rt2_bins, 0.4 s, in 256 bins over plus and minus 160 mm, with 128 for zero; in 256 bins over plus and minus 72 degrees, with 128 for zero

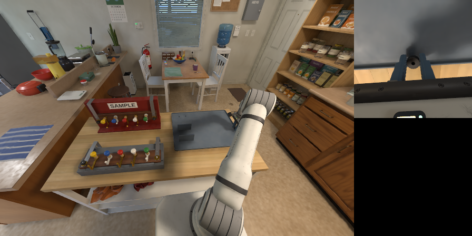R 587 -396 33, 0 0 -100, 100 -1 0, 24. Base. Camera 7 140 731, 73 -9 -68, -12 -99 0

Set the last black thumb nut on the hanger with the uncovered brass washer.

0 115 167 183 128 128 143 213 128 128 128
